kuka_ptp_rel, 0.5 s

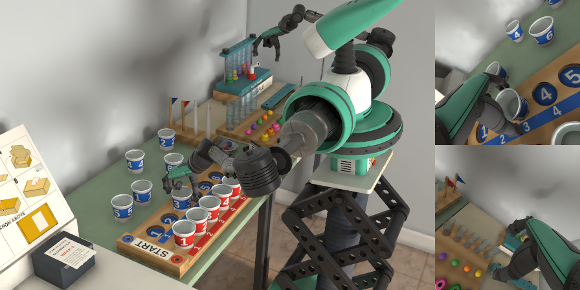R joints 52 93 -29 110 84 -66 20, 491 -422 308, 6 0 -100, 100 0 6, 82, tips 15 -1 124, 24 95 125, 6 95 126, -10 41 66, -22 39 60. L joints 51 88 -69 131 36 -51 63, 426 309 73, 1 4 -100, -100 -1 -1, 82, tips 15 2 125, 24 -95 125, 6 -95 125, -10 -41 64, -22 -40 58. Torso joints 238. Base. Camera -326 1420 998, 43 -76 -49, -87 -50 2

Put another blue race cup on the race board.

R: PTP_REL {A1 0.01, A2 -0.38, A3 0.10, A4 -0.18, A5 -0.25, A6 -0.26, A7 -0.03}
R: GRIP(82.1)
L: PTP_REL {A1 3.98, A2 -6.04, A3 4.68, A4 -4.40, A5 7.63, A6 -6.24, A7 -6.61}
L: GRIP(81.9)
L: SET_little({little_x 0.5, little_y 0.1, little_z 1.4})
